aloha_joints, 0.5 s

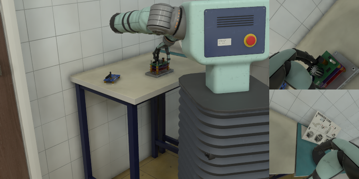R joints 119 67 -80 120 -126 98 -129, 466 -116 342, 0 0 -100, 100 0 0, 81, tips 13 -10 103, 18 89 104, 3 90 105. L joints 78 47 -79 115 88 -125 165, 479 143 77, 0 0 -100, -80 -60 0, 66, tips 13 0 105, 20 -79 105, 5 -79 105. Torso joints 234. Base. Camera -1173 511 563, 93 -12 -36, -14 -99 -3
[1.353, 0.826, -1.386, 2.010, 1.538, -2.179, 2.884, 0.82, 0.013, 0.000, 0.105, 0.020, -0.079, 0.105, 0.005, -0.079, 0.105, 2.075, 1.171, -1.396, 2.090, -2.207, 1.704, -2.253, 1.00, 0.013, -0.010, 0.103, 0.018, 0.089, 0.104, 0.003, 0.090, 0.105, 0.234, 0.000, 0.000, 0.000]

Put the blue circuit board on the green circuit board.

[1.455, 0.979, -1.368, 2.110, 1.722, -2.226, 2.949, 0.84, 0.013, 0.001, 0.105, 0.020, -0.081, 0.105, 0.005, -0.079, 0.105, 2.078, 1.170, -1.395, 2.091, -2.208, 1.707, -2.252, 1.00, 0.013, -0.010, 0.103, 0.018, 0.089, 0.104, 0.003, 0.090, 0.105, 0.233, 0.000, 0.000, 0.000]
